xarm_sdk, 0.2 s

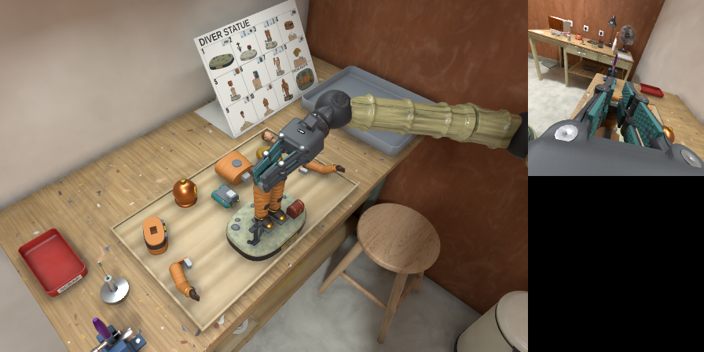R 717 -59 194, -3 98 -21, 100 3 -2, 15. Base. Camera 373 309 725, 47 -50 -73, -71 -71 3
arm.set_servo_cartesian([716.8, -58.6, 193.8, -175.1, -78.0, 86.8])
arm.set_gripper_position(116)
base.move(0.0, 0.0, 0.0)

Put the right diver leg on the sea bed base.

arm.set_servo_cartesian([717.1, -58.1, 189.2, -177.8, -77.6, 89.5])
arm.set_gripper_position(0)
